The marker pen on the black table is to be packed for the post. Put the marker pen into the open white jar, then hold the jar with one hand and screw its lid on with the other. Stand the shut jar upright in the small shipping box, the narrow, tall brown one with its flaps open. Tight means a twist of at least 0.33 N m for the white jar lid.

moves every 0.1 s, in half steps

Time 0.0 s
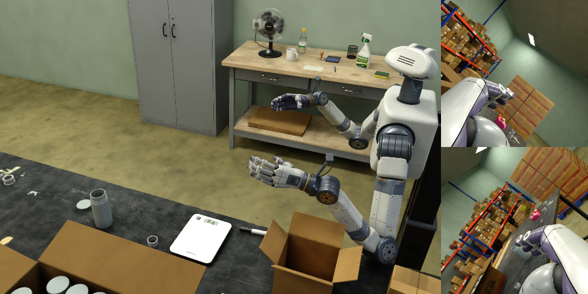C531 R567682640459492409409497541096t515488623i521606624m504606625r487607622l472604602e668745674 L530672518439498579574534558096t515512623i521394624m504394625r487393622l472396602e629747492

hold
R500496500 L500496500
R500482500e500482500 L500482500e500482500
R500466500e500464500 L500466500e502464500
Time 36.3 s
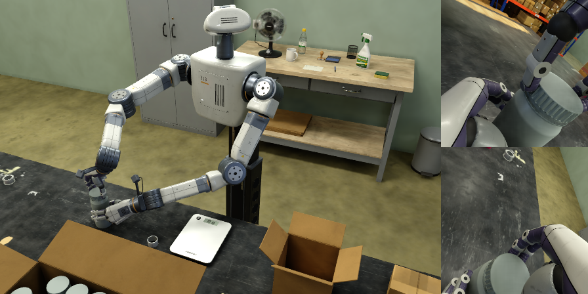C531 R376725545501600499428501569054t515512624i524582625m506581625r490543556l478542551e396665608 L377746544425539553558500582058t514488624i524416625m506415625r490457556l478458550e504717565

R500504504502544502500
R500504504502520500500
R498504504502506500500
hold
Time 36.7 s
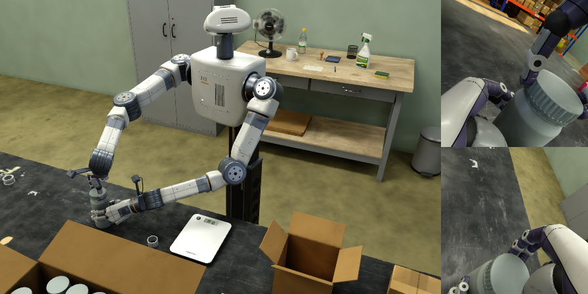C531 R376725545501600499448501585054t515512624i524582625m506581625r490543556l478542551e401665604 L377746544425539553558500582058t514488624i524416625m506415625r490457556l478458550e504717565

hold
Rt503523496i498490499m500489498
Rt500504500i500498500m500498500
Rt500498500i500502500m500502500 Lt504464491m499518496
Rt500497500i500504500m500504500
Rt500493500i500509500m500508500r500499501l500499501 L500500498
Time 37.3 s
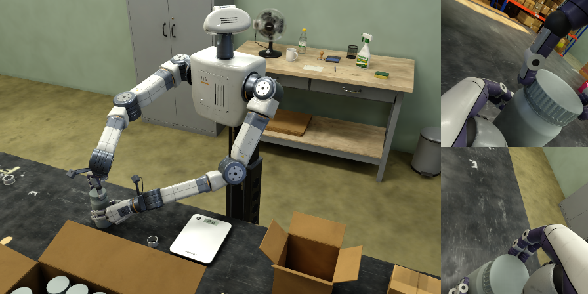C531 R376725546500600500448500585060t515508624i524583625m507583625r490543556l478542551e401665604 L377746544425539553558500582058t515488624i524416625m506415625r490457556l478458550e504717565

Rt500490500i500510500m500509500r500499502
Ri500506500m500506500r500498506l500499504
Rt500497500r500499504l501499504
R500500500500490500500t500502500r500499506l501499506
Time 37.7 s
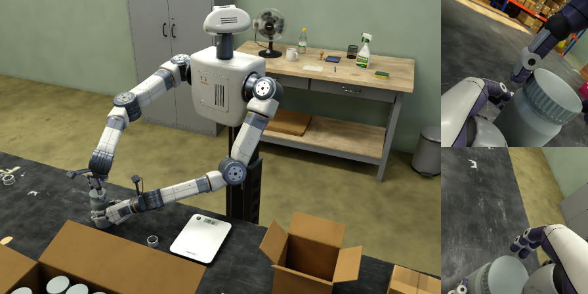C531 R376726546500600500448500585078t515499624i524592625m507591625r490541560l478540554e401665604 L377746544425539553558500582058t515488624i524416625m506415625r490457556l478458550e504717565

R500500500500466500500i499499500r500499505
R498498498500436500500l501499504
R498498498500408500500l500500502
R498500498500390500500t500501500r500500501
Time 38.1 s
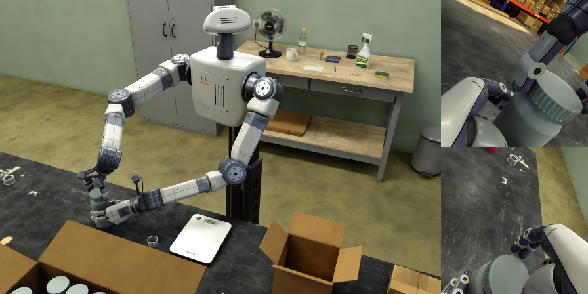C531 R376726545500600500418500558075t515501624i523591625m507591625r490540565l479539559e392664612 L377746544425539553558500582058t515488624i524416625m506415625r490457556l478458550e504717565

R500500500500382498500
R502500500500380498500
R502498498500380498500
R502500500500380498500
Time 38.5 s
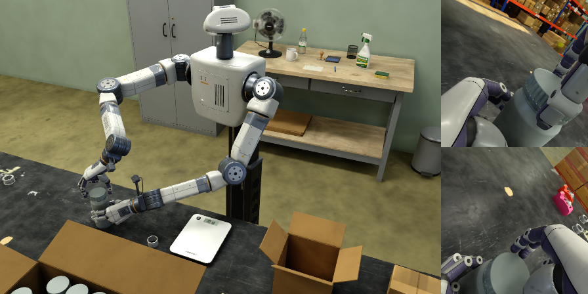C531 R376726545500600501402500478075t515502624i523591625m507591625r490540566l478539559e378658628 L377746544425539553558500582058t515488624i524416625m506415625r490457556l478458550e504717565

R502498500498380498500
R500500500498384498500
R500498500498396498500e474478563
R498498498498406498500e486454534
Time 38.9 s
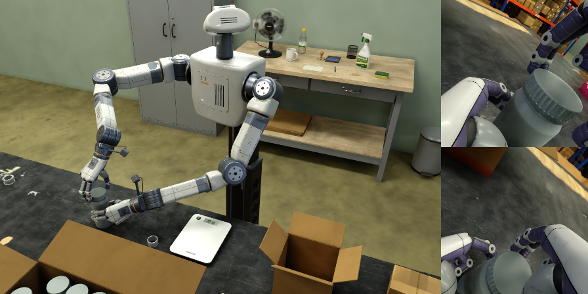C531 R376726545500600502448501415075t515502624i523591625m507591625r490540566l478539559e371655644 L377745544425539553558500582058t515488624i524416625m506415625r490457556l478458550e504718565

R498498498498416498500e496450516
R497494496496428498500
R497498496496450498500
R496496498498474500500
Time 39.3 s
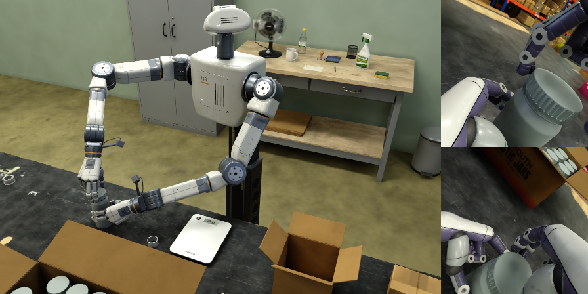C531 R376726545500600501493501400075t515502624i523591625m507591625r490540566l478539559e370649646 L377746544425539553558500582058t515488624i524416625m506415625r490457556l478458550e504717565

R498500500500492500500
hold
hold
hold
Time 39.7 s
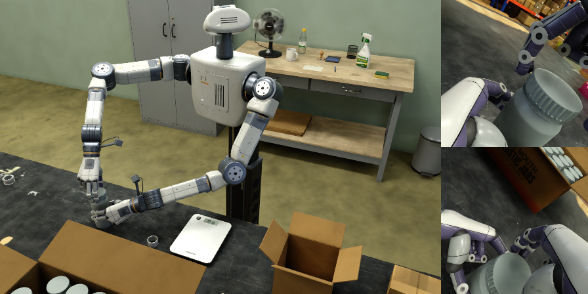C531 R376725545500600500499500400075t515502624i523591625m507591625r490540566l478539559e370650646 L377746544425539553558500582058t515488624i524416625m506415625r490457556l478458550e504717565

hold
Rt500505500i500494500m500495500
hold
Rt500505500i500494500m500495500
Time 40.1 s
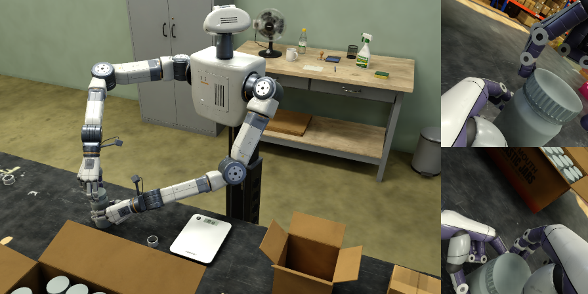C531 R376725545500600500499500400067t515505624i523587625m506588625r490540566l478539559e370650646 L377746544425539553558500582058t515488624i524416625m506415625r490457556l478458550e504717565

Rt500505500i500495500m500495500
Rt500505500i500495500m500495500
Rt500504500i501500500m500495500
Rt500504500i500501500m500501500
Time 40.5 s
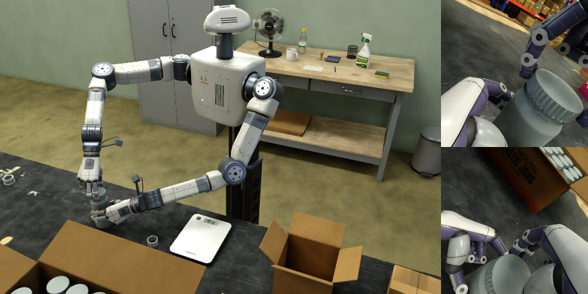C531 R376725545500600500499500400059t515510624i524584625m506584625r490540566l478539559e370650646 L377746544425539553558500582058t515488624i524416625m506415625r490457556l478458550e504717565

Rt500507500i500496500m500497499
Rt501519498i499489500m500490498r500500498l501500498
Rt502531494i499482498m499482496r500500497
R500500500500512500500t502533493i499482498m499482496l501501497
R500500500500530500500t502534492i498480497m500481496r500500497
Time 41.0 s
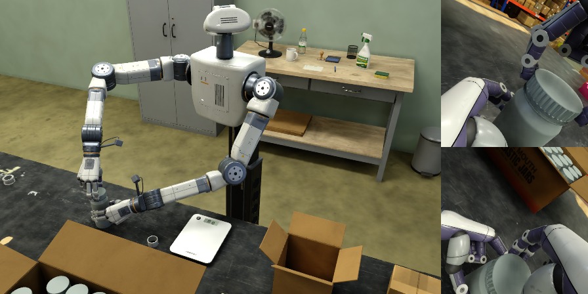C531 R376725545500600500497500400055t515513624i524582625m506583625r490540563l479540557e370649646 L377746544425539553558500582058t515488624i524416625m506415625r490457556l478458550e504717565

R502502502502550500500r500500497l501500498e500496496
R502502502502566500500t504535491i498481497l500500498e501510490
R500502500500578500500r500500497l500500498
R498502500500586502500
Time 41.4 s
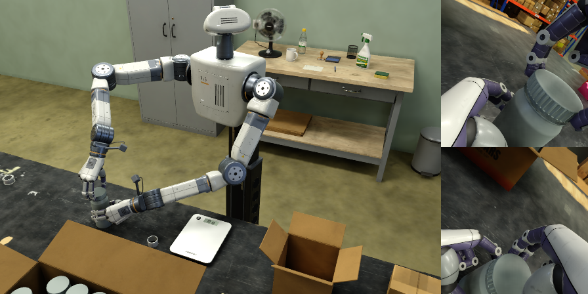C531 R376725545501600500456501410054t514513624i524582625m507583625r490540560l479540555e370650644 L377746544425539553558500582058t515488624i524416625m506415625r490457556l478458550e504717565

R500502498500592502500r500501497l500501498
R500502498502594502500
R500502498502594500500
R500500500500594500500r499501498l500501498
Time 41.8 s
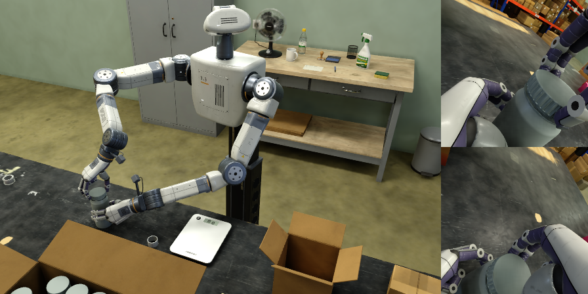C531 R376726545500600500411501455054t514513624i524582625m507583625r490541558l479541553e375652633 L377745544425539553558500582058t515488624i524416625m506415625r490457556l478458550e504717565

R500500500500594502500
R500502500502592502500e549508428
R500500500502588500500t505535491r500502499
R500500500502574502500
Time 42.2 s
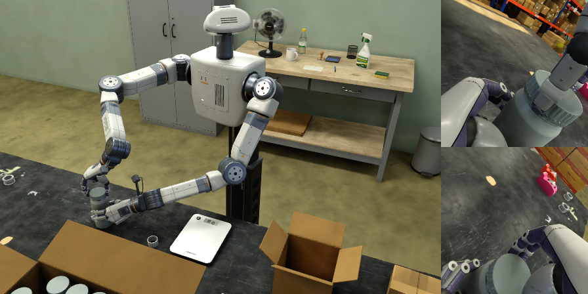C531 R376726545501600500402501518054t515513624i524582625m507582625r490542556l478542551e384655619 L377745544425539553558500582058t514488624i524416625m506415625r490457556l478458550e504717565

R500500500502560502500
R498500502502556502500
R498500502500558500500t508535491m498481495
R500500502500560500500t511535491
